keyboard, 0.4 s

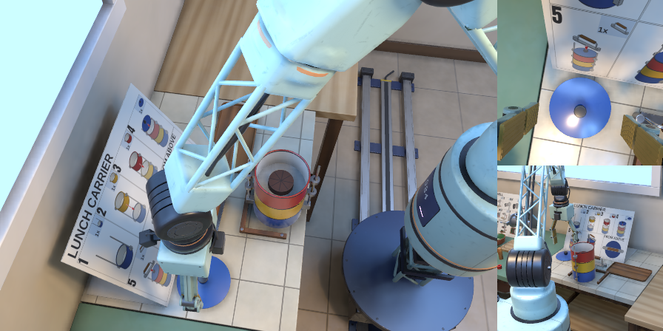R -97 903 267, 0 100 0, 10 0 99, 128. Camera 1836, 1 86 51, 100 -1 0

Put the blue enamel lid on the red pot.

> f36 x64
